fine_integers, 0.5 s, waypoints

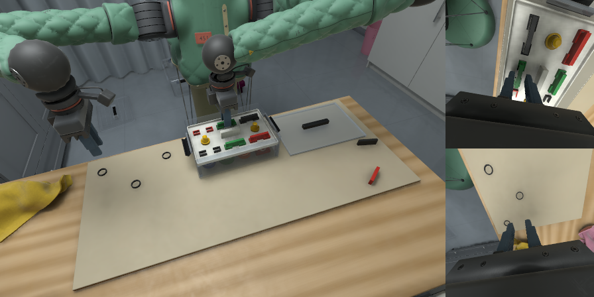R 671 -381 182, 0 0 -100, 100 9 0, 24. L 568 -47 96, 0 0 -100, 100 9 0, 22. Camera 1120 -128 587, -66 7 -74, 19 98 -8
67119,-38117,18193,21212,23152,-5,2379,56802,-4712,9643,-21195,-23156,-17,2175

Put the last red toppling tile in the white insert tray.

67070,-38079,18250,21211,23150,1,2379,62061,2878,12677,-19864,-24318,-12,2175
